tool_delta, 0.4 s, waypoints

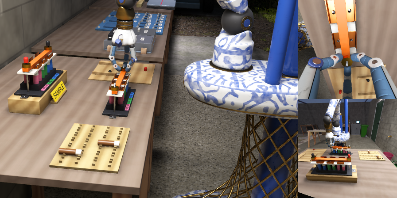R -71 456 1380, 0 100 1, -76 -1 65, 23, tips 0 -20 147, 16 8 147, -17 10 147. Base. Camera 557, 2 39 92, 100 -5 0

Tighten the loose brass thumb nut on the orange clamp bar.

R499499500500500527482t500516493i482491488m519488489 B500500500
